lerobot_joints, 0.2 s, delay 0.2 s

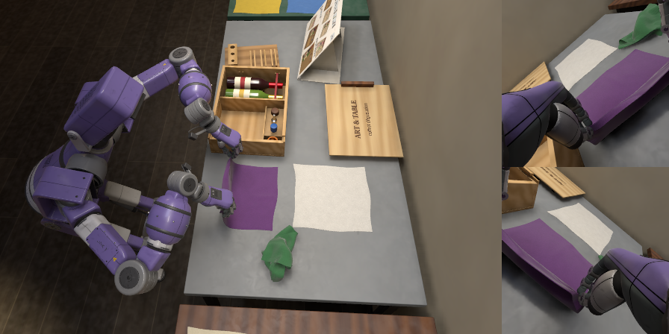R joints 109 45 -60 122 59 -95 58, 520 -116 93, -4 0 -100, 99 14 -4, 0, tips 16 46 121, 22 56 125, 4 54 124, -12 51 122. L joints 131 48 -86 122 66 -81 68, 517 109 93, -4 1 -100, -99 14 4, 0, tips 16 -44 122, 20 -59 125, 4 -56 125, -12 -52 122. Torso joints 290. Base. Camera 714 -688 1202, -9 56 -83, 100 9 -4
{"right_j1.pos": 109.4, "right_j2.pos": 44.8, "right_j3.pos": -60.2, "right_j4.pos": 121.5, "right_j5.pos": 58.7, "right_j6.pos": -94.8, "right_j7.pos": 58.4, "right_grip.pos": 0, "right_thumb_x.pos": 16.4, "right_thumb_y.pos": 45.8, "right_thumb_z.pos": 121.5, "right_index_x.pos": 22.1, "right_index_y.pos": 56.4, "right_index_z.pos": 125.5, "right_middle_x.pos": 4.2, "right_middle_y.pos": 54.3, "right_middle_z.pos": 124.0, "right_ring_x.pos": -12.0, "right_ring_y.pos": 50.7, "right_ring_z.pos": 121.6, "left_j1.pos": 131.4, "left_j2.pos": 48.0, "left_j3.pos": -86.4, "left_j4.pos": 121.9, "left_j5.pos": 65.9, "left_j6.pos": -80.9, "left_j7.pos": 67.6, "left_grip.pos": 0, "left_thumb_x.pos": 16.2, "left_thumb_y.pos": -43.9, "left_thumb_z.pos": 121.9, "left_index_x.pos": 20.1, "left_index_y.pos": -58.9, "left_index_z.pos": 125.5, "left_middle_x.pos": 3.8, "left_middle_y.pos": -55.7, "left_middle_z.pos": 124.7, "left_ring_x.pos": -12.3, "left_ring_y.pos": -51.6, "left_ring_z.pos": 121.8, "t1.pos": 289.7, "forward.pos": 0.0, "left.pos": 0.0, "turn_left.pos": 0.0}

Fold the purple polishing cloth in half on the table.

{"right_j1.pos": 113.3, "right_j2.pos": 41.4, "right_j3.pos": -61.6, "right_j4.pos": 110.7, "right_j5.pos": 61.6, "right_j6.pos": -94.2, "right_j7.pos": 52.6, "right_grip.pos": 0, "right_thumb_x.pos": 17.5, "right_thumb_y.pos": 57.7, "right_thumb_z.pos": 116.4, "right_index_x.pos": 19.8, "right_index_y.pos": 44.8, "right_index_z.pos": 121.1, "right_middle_x.pos": 4.5, "right_middle_y.pos": 51.3, "right_middle_z.pos": 122.6, "right_ring_x.pos": -12.0, "right_ring_y.pos": 50.6, "right_ring_z.pos": 121.6, "left_j1.pos": 133.3, "left_j2.pos": 43.8, "left_j3.pos": -87.0, "left_j4.pos": 110.8, "left_j5.pos": 70.9, "left_j6.pos": -79.7, "left_j7.pos": 60.8, "left_grip.pos": 0, "left_thumb_x.pos": 17.3, "left_thumb_y.pos": -57.3, "left_thumb_z.pos": 116.2, "left_index_x.pos": 19.8, "left_index_y.pos": -45.8, "left_index_z.pos": 120.5, "left_middle_x.pos": 4.1, "left_middle_y.pos": -50.9, "left_middle_z.pos": 122.5, "left_ring_x.pos": -12.3, "left_ring_y.pos": -51.6, "left_ring_z.pos": 121.8, "t1.pos": 288.5, "forward.pos": 0.1, "left.pos": 0.2, "turn_left.pos": 0.0}
